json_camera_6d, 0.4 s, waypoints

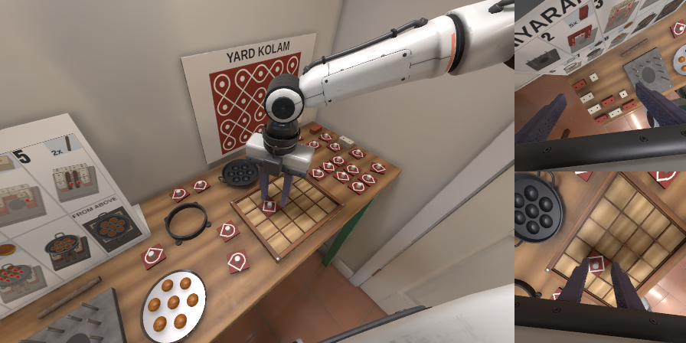R 43 65 498, 0 71 71, 92 29 -28, 40. L -470 152 149, 0 71 71, 96 -20 19, 128. Base. Head -16 45. Camera 451, 0 -71 -71
{"right": {"position": [0.043, 0.065, 0.498], "rotation": [0.401, -0.646, 0.649, 0.916, 0.287, -0.281], "gripper": 0.040}, "left": {"position": [-0.470, 0.152, 0.149], "rotation": [-0.276, -0.681, 0.679, 0.961, -0.195, 0.195], "gripper": 0.128}, "base": [0.000, 0.000, 0.000], "head": [-0.278, 0.786]}

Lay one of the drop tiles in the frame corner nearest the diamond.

{"right": {"position": [0.180, 0.023, 0.524], "rotation": [0.133, -0.700, 0.702, 0.991, 0.095, -0.093], "gripper": 0.040}, "left": {"position": [-0.470, 0.151, 0.149], "rotation": [-0.276, -0.681, 0.679, 0.961, -0.195, 0.195], "gripper": 0.128}, "base": [0.000, 0.000, 0.000], "head": [-0.277, 0.786]}
